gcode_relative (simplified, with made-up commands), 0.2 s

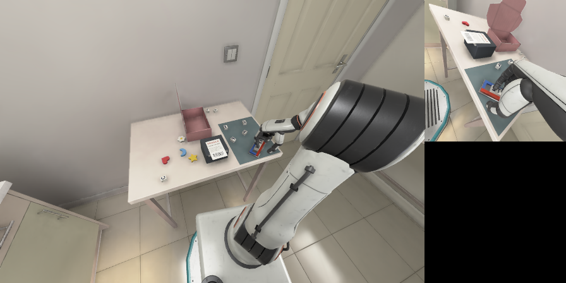R 420 -208 47, -9 9 -99, 72 70 0, 23, tips 21 35 176, 22 97 178, 9 61 106, -14 57 94, -31 55 85. Base. Camera 17 142 634, 64 -12 -76, -18 -98 0

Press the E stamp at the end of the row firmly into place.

G91 G1 X-1.8 Y0.4 Z-5.6 A0.0 B0.0 C0.0 S23.3
